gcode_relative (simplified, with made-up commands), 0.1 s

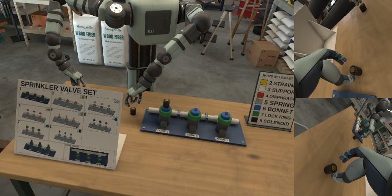R 134 -450 67, 0 1 -100, 62 78 0, 42, tips 13 12 105, 20 66 106, 5 67 105, -8 33 55. L 365 -205 70, -1 -1 -100, -6 100 -1, 42, tips 13 -12 104, 20 -66 105, 5 -67 105, -8 -34 56. Base. Camera 1171 -449 707, -76 30 -58, 33 94 4

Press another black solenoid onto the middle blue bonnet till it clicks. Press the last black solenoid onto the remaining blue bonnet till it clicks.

T1 G91 G1 X-0.2 Y0.0 Z-12.4 A0.0 B0.0 C0.0 S39.5
T1 M100 (thumb) -0.1 2.3 0.0
T1 M100 (index) 0.0 -1.7 0.0
T1 M100 (middle) 0.0 -2.1 0.0
T2 G91 G1 X0.9 Y-0.2 Z-12.1 A0.0 B0.0 C0.0 S39.6
T2 M100 (thumb) -0.1 -2.1 0.0
T2 M100 (index) 0.0 2.5 0.0
T2 M100 (middle) 0.0 1.2 0.2
